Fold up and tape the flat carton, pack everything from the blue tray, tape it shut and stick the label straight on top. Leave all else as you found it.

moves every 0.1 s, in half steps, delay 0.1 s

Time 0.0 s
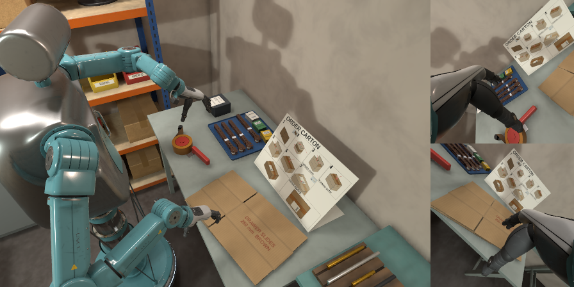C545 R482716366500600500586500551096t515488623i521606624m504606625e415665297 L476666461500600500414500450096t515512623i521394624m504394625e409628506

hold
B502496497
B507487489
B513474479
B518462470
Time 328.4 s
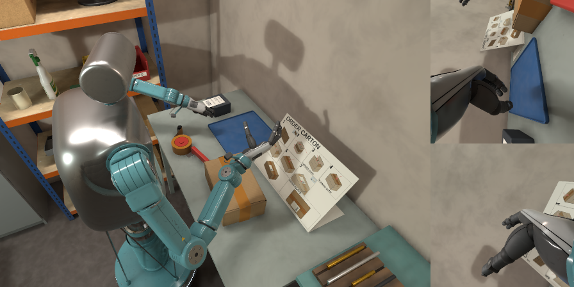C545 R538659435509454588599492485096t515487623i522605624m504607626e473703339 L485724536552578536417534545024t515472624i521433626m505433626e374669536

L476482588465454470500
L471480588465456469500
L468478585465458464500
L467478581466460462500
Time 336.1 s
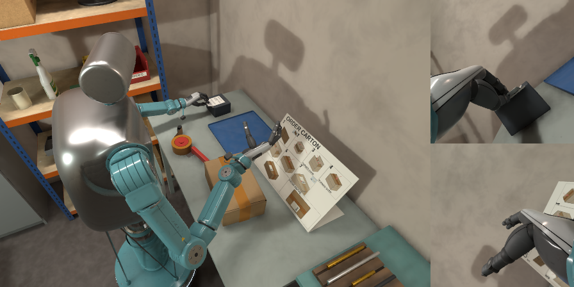C545 R538659435509454588599492485096t515487623i522605624m504607626e473703339 L481733575571560537447580472000t516458623i522447626m508446625e380699513

hold
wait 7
Lt505469483m496514493
hold
hold
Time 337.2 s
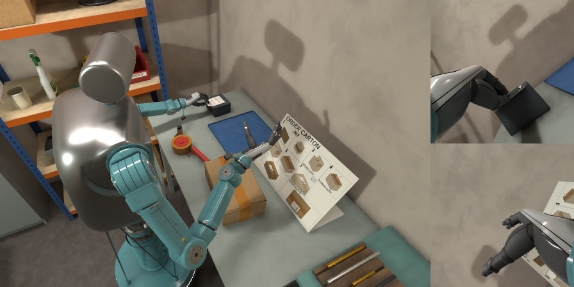C545 R538659434509454588599492485096t515487623i522605624m504607626e473703339 L481733575571560537447580472000t515458623i521447626m503446625e380699513

Lm504512494
hold
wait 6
Lt504470483i497528484m503513493
hold
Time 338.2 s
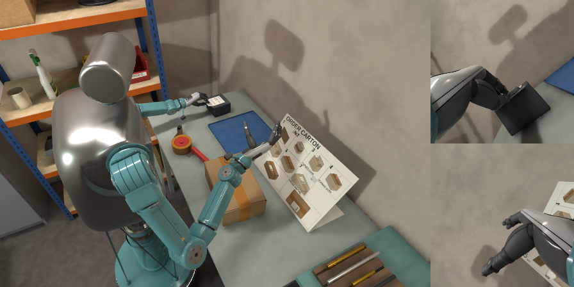C545 R538659434509454588599492485096t515487623i522605624m504607626e473703339 L481733575571560537447580473000t516458623i521447626m502446625e380699513

hold
hold
hold
R494514502489512489500t500507502i500496501m500498500 L489476493
R488526502481522477500t500512502i500491501m500492500 L478440487
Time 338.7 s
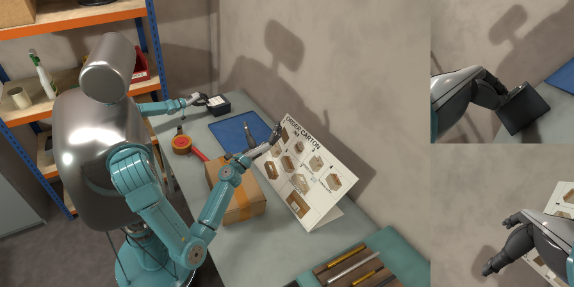C545 R538659434509454588599492485096t515487623i522605624m504607626e473703339 L481733575571560537447580472000t516458623i521447626m505446625e380699513

R481528501476526471500t500516501i500486501m500488500 L469408482
R479526501475524469500t500512500i500488500m500489500 L476400477499502503500
R481526505473520469500t500509500i500489500m500488500 L508422454497508508500
R482522509473518469500t500511500i500489500m500488500 L537448428493514515500
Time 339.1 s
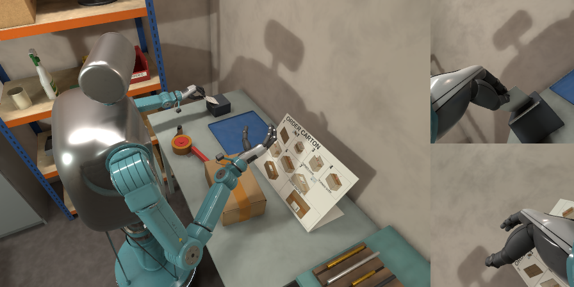C545 R535665435517466593591470472075t515503625i521591626m504595625e470705339 L477717572570562536445578472000t516457623i521449625m506448624e369696513

R483518511471514468500t500513500i500489500m500488500 L550462412492518518500
R483518513467508470500t500511500i500489500m500488500 L551466408490518519500
R488516513465502470500t500509500i500489500m500488500 L553470407490520519500
R493514515464498473500t500503500i500494500m500493500 L554472407489520517500
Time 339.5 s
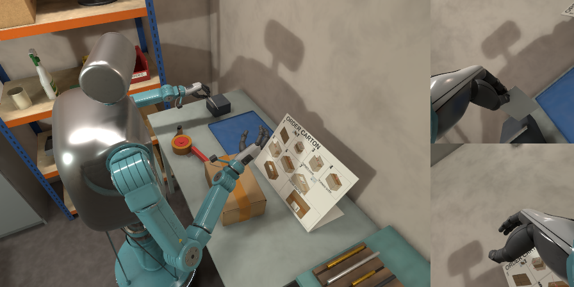C545 R531670437521482596578444473048t515516625i521578626m504581626e470704337 L485708555565572525433569474000t516457623i521449625m506448624e369693517

R499514515463494476500t500503500i500496500m500494500 L553474407489522517500
R501514513462492478500t500499500m500499500 L553476407488524519500
R504514509460488479500t500507499i500494499m500497499 L550478406487530518500
R505514507459488481500t500502500i500500499m500498500 L547478405487534516500
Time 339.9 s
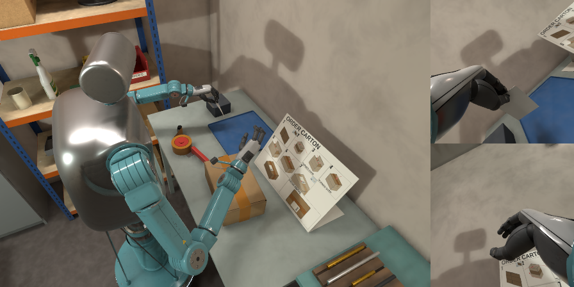C545 R530674441517505598567426493036t515520625i521570626m504572626e475700333 L496703534557582509421558480000t516457623i521449625m506448624e378690523

R505516502458486486500t500506499i500498499m500497499 L544480406485538512500e561474526
R502516499459486488500t500499500i500503500m500499500 L543478405484542508500
R501516497458484490500t500499500 L540478403482544503500
R500518496457484493500 L540480403480546499500
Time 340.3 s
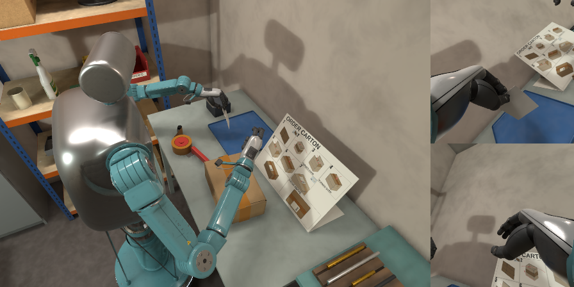C545 R531678441509533594557421522029t515525624i521568625m504570625e481693328 L506699513549586487413549498000t516457623i521449625m506448624e391684529

R502524493458490501500m500501500 L538484402480548493500
R503530490459498511500 L537486400481546488500
R507534485465510522500 L535494401482546486500
R512538474471520526500 L534500399480546482500
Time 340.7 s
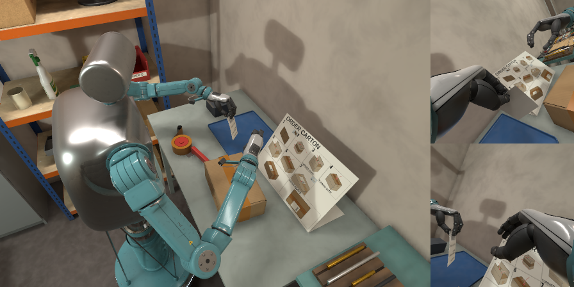C545 R531684440502559580555432549032t515523624i521570625m504570625e484692328 L513695491542582461417553520000t516457623i521449625m506448624e404683529

R508546459476526528500 L530508399479546478500
R500552444476526528500 L525514396477546474500
R494554438476526528500 L522520395478544470500
R494554438478528526500 L519528397479542467500
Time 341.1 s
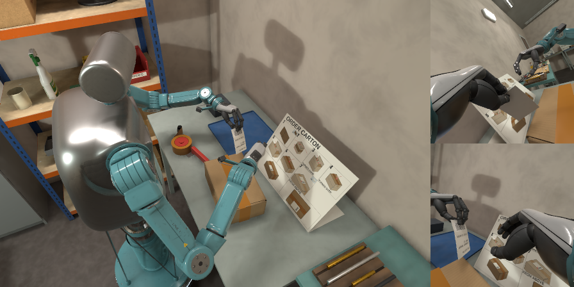C545 R532694431501574567574454549032t515523624i521570625m504571625e478696328 L519696469536568436436568536000t516457623i521449625m506448624e418691516

R494552438479530525500 L515536398481538467500t505470484
R494550440479530523500 L510538402481532467500
R493542449480526520500 L501534412485526471500
R493534458485522516500 L496526429490520478500
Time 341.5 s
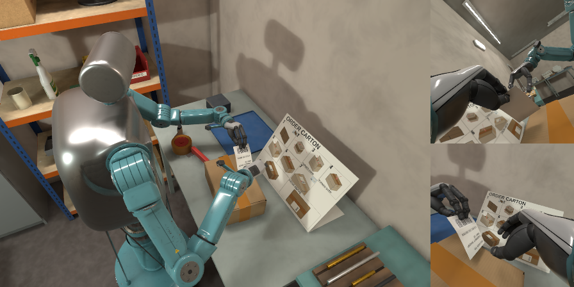C545 R531705417499583555590476537032t515523624i521570625m504571625e471697324 L522702447529549418466586538000t516457623i521449625m506448624e433696495

R496522472489514511500 L496518455494512485500
R499512485494508507500 L497510475497506493500
R499506496
L501502497500502500500
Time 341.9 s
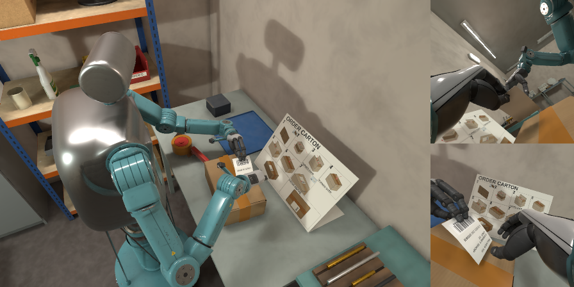C545 R530710410498587549595487528032t515523624i521570625m504571625e469698323 L521706436526540412480591536000t516457623i521449625m506448624e439694486

hold
R500500500 L500500500
hold
L499508503
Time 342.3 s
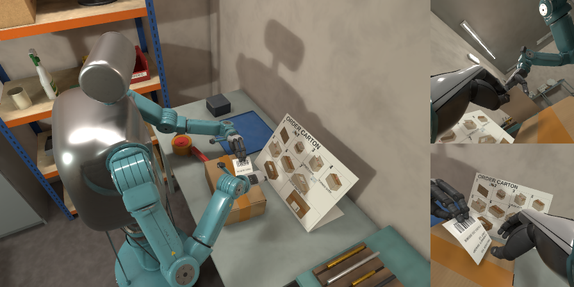C545 R529711410498587548595488527032t515523624i521570625m504571625e469698323 L521706435525540412481591536000t516457623i521449625m506448624e440694485

L498524505502500499500e505494509
L496534512503500501500e509490512
L496542523505500502500e510488509
L494540524507500502500
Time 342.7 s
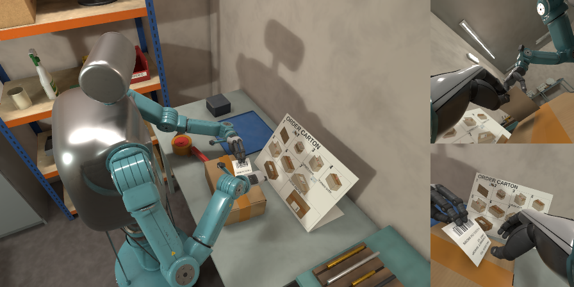C545 R529711410498587548595487527032t515523624i521570625m504571625e469698323 L521710437525541412480591537000t516457623i521449625m506448624e440693486

L494540519514500503500
L496536517519500506500
L497532514522500507500
L497522510517500504500
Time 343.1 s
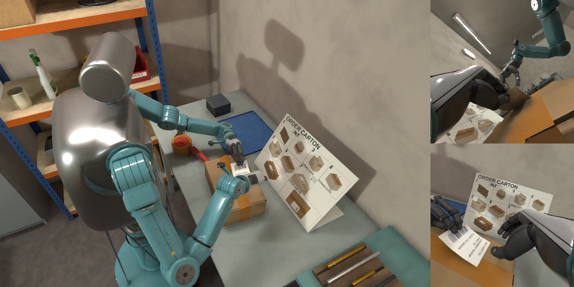C545 R529711410498587548595487527032t515523624i521570625m504571625e469698323 L520719441524549416478587545000t516457623i521449625m506448624e441692488

L499512503510500503500
Lt506471484
hold
hold
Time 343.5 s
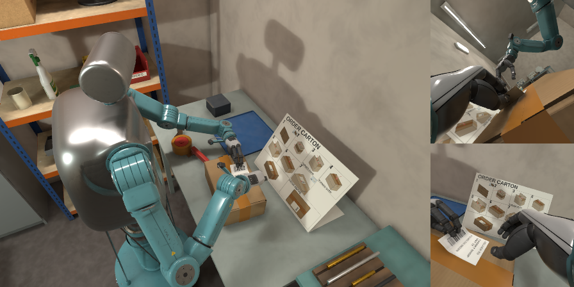C545 R529711410498587548595487527032t515523624i521570625m504571625e469698323 L519722442523556421476582552000t516457623i521449625m506448624e440692490

hold
R494514517
R489530534
R486538542
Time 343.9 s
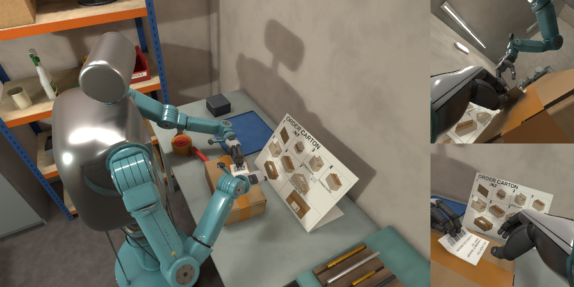C545 R529712411497587548595488527032t515523624i521570625m504571625e468698324 L519722442523556421476582552000t516458623i521449625m506448624e440692490

R485538540499500498500
R487536535
R490534530 Lt504477489i498520489m499509495
R494530517 L506494498502500499500t501492497i499507497m500503498
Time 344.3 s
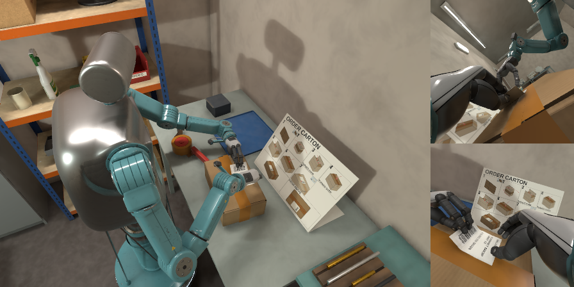C545 R526720420498588548595487528032t515523624i521570625m504571625e465703331 L519722442523556421476582552000t516458623i521449625m506448624e440692490

R498526505 L509490496503500501500t500501500i500499500m501500500
L509490496504500500500t500501500i500499500m501499500
R499508498 L505494496505500502500
R500508500 L502496499507500502500i500499500m500499500
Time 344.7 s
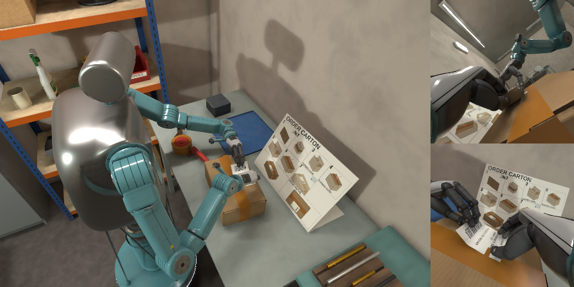C545 R525724422498588548595487528031t517524624i521570625m504571625e463705333 L520720442523558422476581553000t516460623i521448625m506446625e441691490

Rt498499500 L500498504510500503500t500502500i500497500m500497500
Rt497498500 L496498517512500504500t500511501i500488500m500490500
R501506502 L493494533515500505500t500515501i500488500m499489500
R499504513 L487484550519500506500m499493501
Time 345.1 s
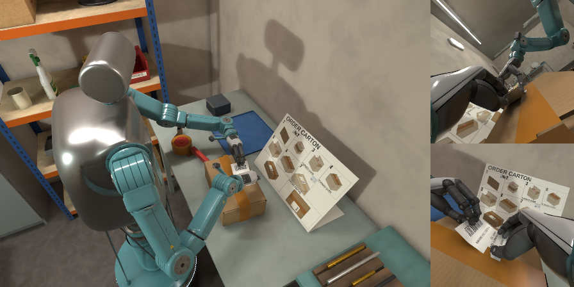C545 R525724422498588548595487528031t517525624i521570625m504571625e463705333 L520720443521564426474577559005t515463623i521443625m506442625e439692493

R495502526t498501500 L484474560522500507500t500504500i500497500
R491504538t500506500i500497500m500498500 L481458567522500507500e476476571
R488504543t501510498i499494499m500497499 L480444572522500507500t500498500m499500500
R487504545t500497501i500500501m500500501 L480434572522500507500
